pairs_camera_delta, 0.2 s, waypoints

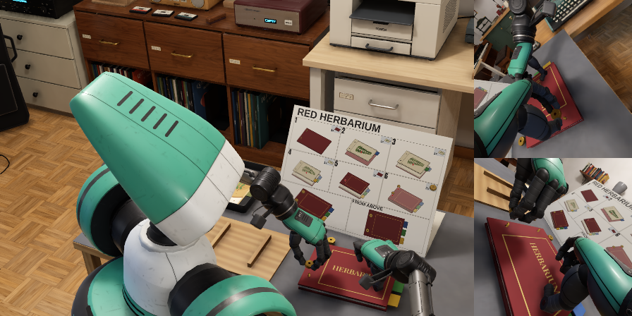R 305 271 1536, -6 61 79, -36 -75 55, 30, tips 16 16 107, 16 78 108, 6 44 75, -10 40 66, -22 39 60. L 169 245 1524, 7 83 55, -92 -16 35, 14, tips 15 -33 124, 23 -62 125, 7 -62 124, -10 -42 56, -22 -42 51. Base. Camera 1131, -7 -83 -56

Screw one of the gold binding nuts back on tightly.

R: position x=+1 y=+5 z=+2 rotation rx=+0.3 ry=-0.3 rz=+0.3 grip=+1 thumb thumb_x=+0 thumb_y=-2 thumb_z=+0 index index_x=+0 index_y=+0 index_z=+0 middle middle_x=+0 middle_y=+0 middle_z=+0 ring ring_x=+0 ring_y=+0 ring_z=+0 little little_x=+0 little_y=+0 little_z=+0 | L: position x=+0 y=+12 z=+10 rotation rx=+0.0 ry=+0.0 rz=+0.1 grip=-14 thumb thumb_x=+2 thumb_y=-15 thumb_z=-5 index index_x=-1 index_y=+7 index_z=-2 middle middle_x=-1 middle_y=+7 middle_z=-3 ring ring_x=+0 ring_y=+0 ring_z=+0 little little_x=+0 little_y=+0 little_z=+0 | base forward=+0 left=+0 turn_left=+0.0
